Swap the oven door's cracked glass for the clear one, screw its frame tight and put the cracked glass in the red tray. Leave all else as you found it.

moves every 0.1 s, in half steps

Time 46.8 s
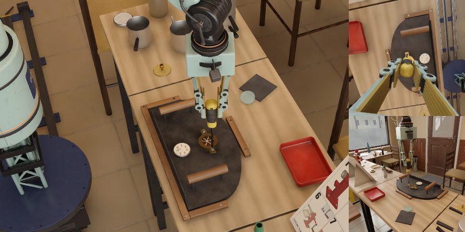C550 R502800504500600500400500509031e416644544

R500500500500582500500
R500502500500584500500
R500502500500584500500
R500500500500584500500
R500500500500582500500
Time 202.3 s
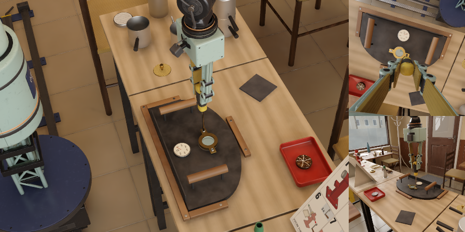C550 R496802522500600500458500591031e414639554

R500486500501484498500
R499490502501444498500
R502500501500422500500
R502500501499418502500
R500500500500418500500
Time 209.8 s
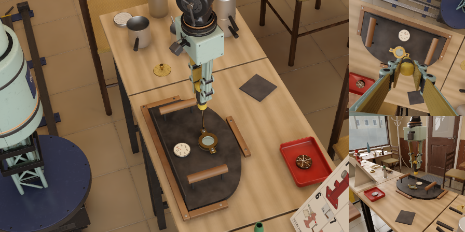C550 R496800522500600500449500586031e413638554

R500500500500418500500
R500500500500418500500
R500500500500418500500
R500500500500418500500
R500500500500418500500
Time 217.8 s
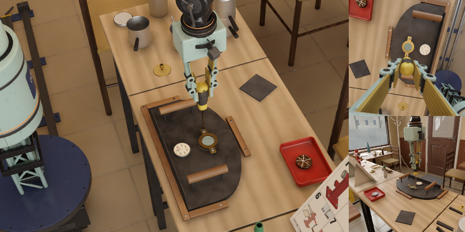C550 R496801522500600500409500459031e413638554

R501500498500418500500
R501500498500418500500
R498500499500418500500
R498500499500418500500
R500502500498418499500
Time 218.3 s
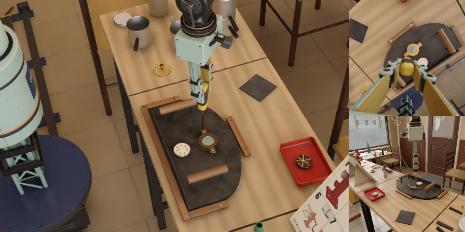C550 R495801522500600500455500411031e413638554

R502502501500416500500
R500500500500418500500
R501500498500418500500
R500502500500418500500
R500502500500424500500
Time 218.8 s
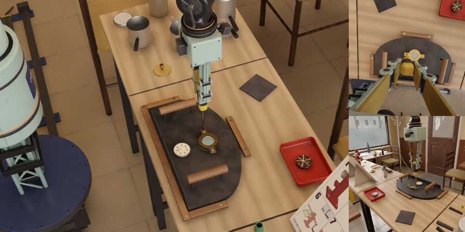C550 R496801522500600500535500406031e413639554

R500500500500454500500
hold
R500500500500498500500
R500500500
hold
R500500500
R500506500
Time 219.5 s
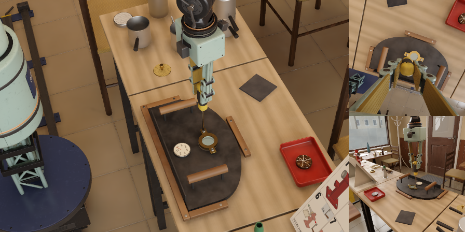C550 R496801522500600500547500412031e413639554

R499512502500506500500
R500510500500532500500
R500504500500560500500
R500504500500578500500
R500504500500584500500
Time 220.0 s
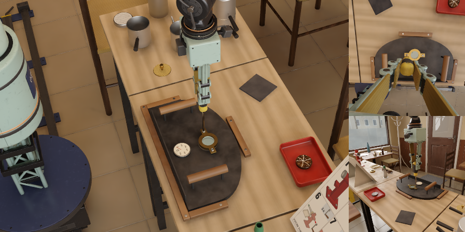C550 R496803522500600500513500401031e414639554

R500504500498586499500
R500504500500584500500
R500504500500584500500
R500504500500584500500
R500504500500584500500
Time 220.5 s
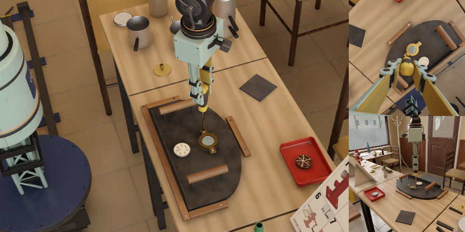C550 R495803522500600500441500420031e414639554

R501504498500584500500
R501504498500586500500
R500504500500586500500
R502504501500584500500
R500504500500584500500
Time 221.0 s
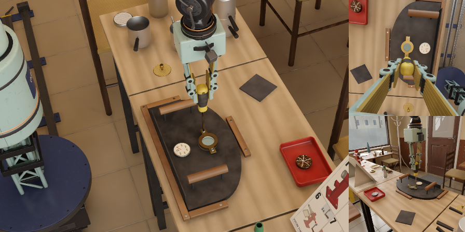C550 R495803522500600500401500483031e414639554

R500504500500584500500
R500504500500586500500
R500506500500586500500
R503506499500570500500
R501506498500538500500
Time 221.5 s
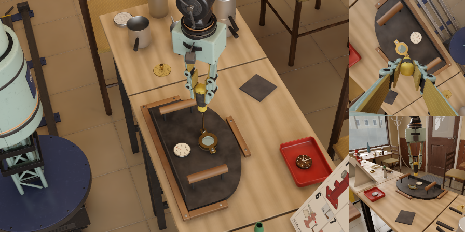C550 R496803522500600500414500550031e414639554

hold
R500506500
hold
R500500500500500500500
R500490500500492500500
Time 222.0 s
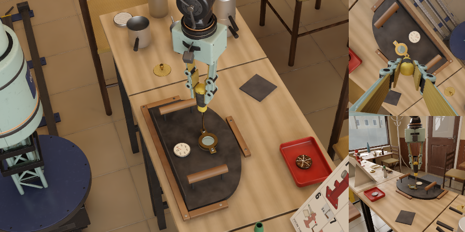C550 R496803522500600500416500554031e414639554

R500480500500488500500
R501474503498490499500
R505470503496490500500
R513462505491484500500
R537460503485474498500
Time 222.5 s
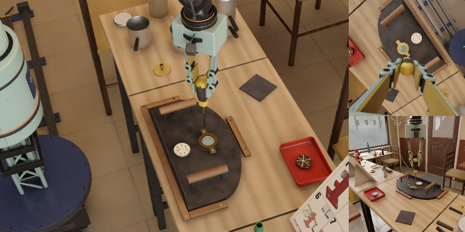C550 R497796523501600497410502544031e411636557

R566470496476462498500
R592488487470452500500
R606502483467446502500
R604522482465448501500
R599544482468454500500
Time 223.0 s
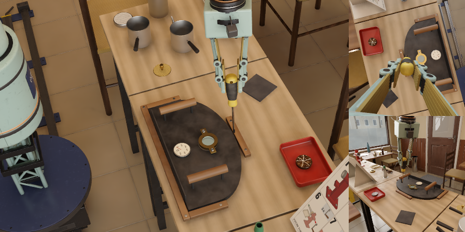C550 R519793520504597475400505503031e422643564

R585562483472460501500
R571574484477466501500
R552574488481476501500
R534564492487484499500
R518546496
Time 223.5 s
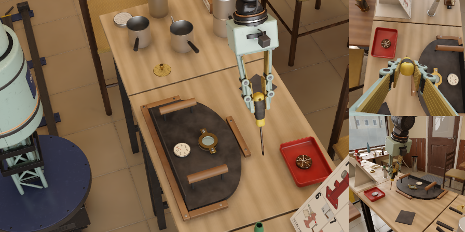C550 R535810516509591460403499477031e438658567

R505526498497496496500
R499520506
R493518517
R491520529
R487528539501500503500
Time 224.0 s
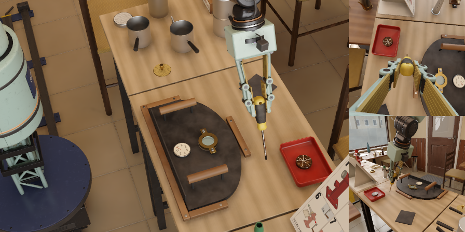C550 R536815518512590459403501475031e440659569

R486538545
R490546547
R488554546
R489558544
R489562540
